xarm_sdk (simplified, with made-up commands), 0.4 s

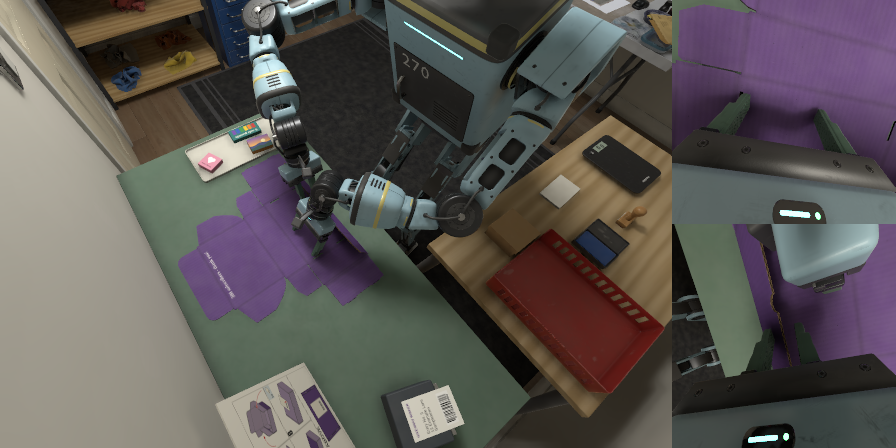R 470 -63 55, 3 34 -94, 100 -9 0, 30. L 558 31 17, 36 -3 -93, -8 -100 0, 90. Base. Camera 789 378 857, -35 -34 -87, -75 66 4
right.set_servo_cartesian([470.3, -63.4, 55.4, -179.9, -20.0, 84.9])
right.set_gripper_position(232)
left.set_servo_cartesian([558.0, 30.9, 17.5, 179.9, -21.0, -4.7])
left.set_gripper_position(695)
base.move(0.0, 0.0, 0.0)

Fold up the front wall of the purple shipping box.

right.set_servo_cartesian([440.2, -59.1, 60.3, -180.2, -20.0, 85.0])
right.set_gripper_position(138)
left.set_servo_cartesian([557.4, 32.2, 8.5, 179.5, -20.5, -4.9])
base.move(-0.1, 0.1, 0.0)
